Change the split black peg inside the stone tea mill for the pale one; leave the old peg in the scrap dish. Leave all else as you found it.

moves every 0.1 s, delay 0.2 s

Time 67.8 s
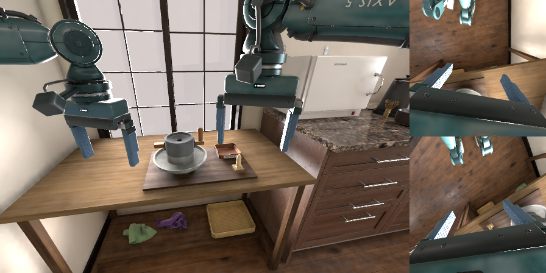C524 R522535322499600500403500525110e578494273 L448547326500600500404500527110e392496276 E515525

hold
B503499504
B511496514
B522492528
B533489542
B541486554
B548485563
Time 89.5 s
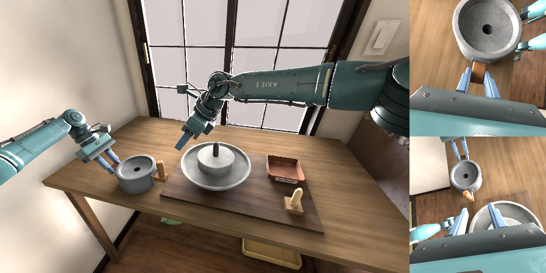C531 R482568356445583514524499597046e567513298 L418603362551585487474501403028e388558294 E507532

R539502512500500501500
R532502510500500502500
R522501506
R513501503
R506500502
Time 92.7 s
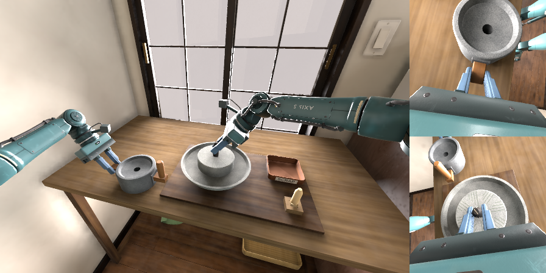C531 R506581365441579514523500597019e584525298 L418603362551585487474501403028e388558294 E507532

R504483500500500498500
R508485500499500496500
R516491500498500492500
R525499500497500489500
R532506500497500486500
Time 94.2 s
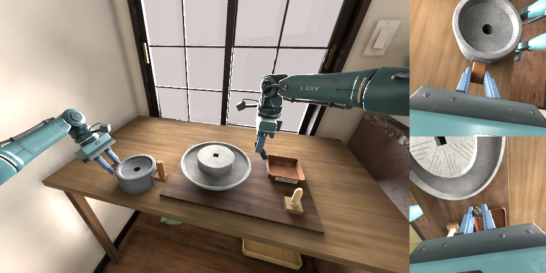C531 R547582365499600501523500597019e578516297 L418603362551585487474501403028e388558294 E507532

R536510500496500482500e496514505
R532514500496500483500
R524518500496500484500
R515521500497500486500e489520507
R508523499498500488500
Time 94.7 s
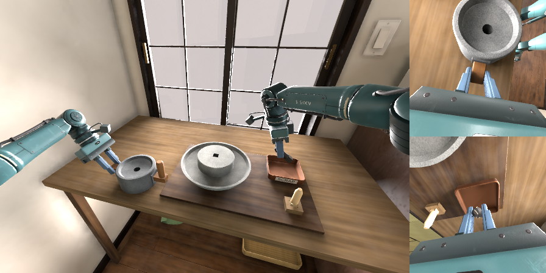C531 R568588365530595493523500597019e576523300 L418603362550585487474501403028e388558294 E507532

R504521499499500492500
R502516500499500495500
R500511500e497513503
R500506500500500499500e501509501
Re502503500
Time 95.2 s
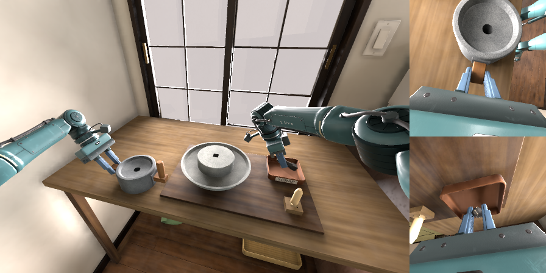C531 R572599365548587489523499597019e571532303 L418603362550585487474501403028e388558294 E507532

R500500500
hold
hold
R500500500500500500516
hold
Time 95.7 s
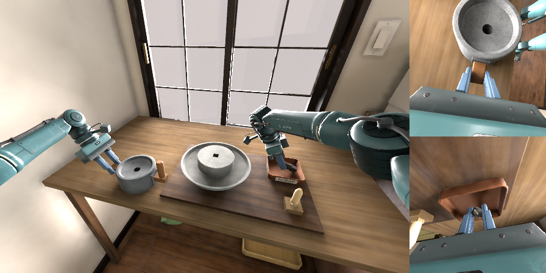C531 R572601365549587489523499597019e571535303 L418603362550585487474501403028e388558294 E507532

hold
hold
R500499500500500500508
R499496500500500502500
R499491500501500504500
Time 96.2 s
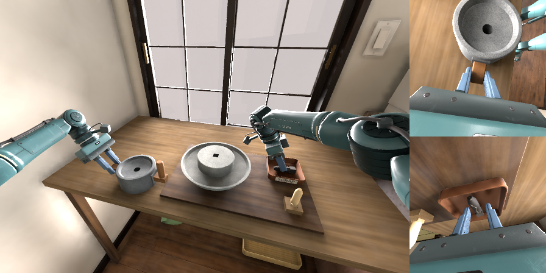C531 R572601365549587489523499597035e571535303 L418603362550585487474501403028e388558294 E507532

R498483500502500508500
R496477500503500511500
R497475497503500514500
R496476493503500516500
R495481488504500517500
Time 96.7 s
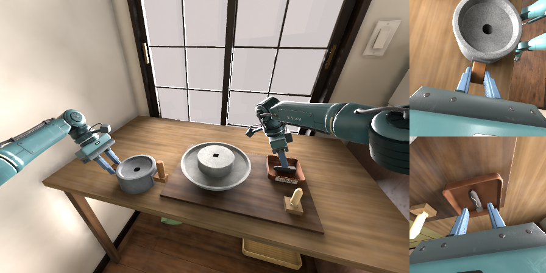C531 R571594365539592492523499597043e576529301 L418603362550585487474501403028e388558294 E507532

R494488484504500517500
R495493481504500517500
R494495479503500517500
R494495478503500517500
R494495478504500517500
